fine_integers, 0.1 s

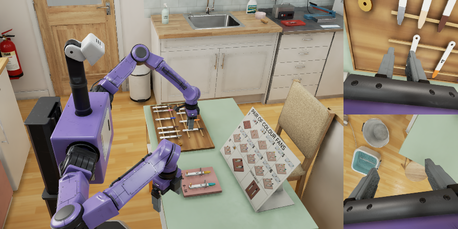R 383 -316 1052, 0 0 -100, 68 74 0, 94. L 522 357 875, 0 0 -100, -15 99 0, 28. Base. Camera 372 -1056 1910, 3 83 -56, 100 -3 1
38318,-31639,105161,11422,29240,39,9400,52174,35681,87494,2290,-31311,52,2764,0,0,0

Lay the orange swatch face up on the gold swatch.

38297,-31656,105191,11422,29234,26,9400,51914,42142,87333,2312,-31310,-31,2764,5,-4,1
